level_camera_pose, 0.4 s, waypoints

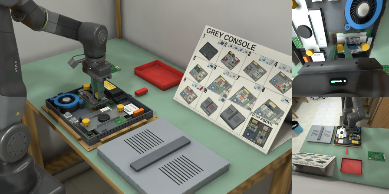R -170 679 1154, 0 100 0, -67 0 75, 23. Base. Camera 734, 0 52 86, 100 0 0
R457670538500600500433500575023 B500500500

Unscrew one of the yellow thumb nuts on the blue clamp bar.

R457670538500600500431500572038
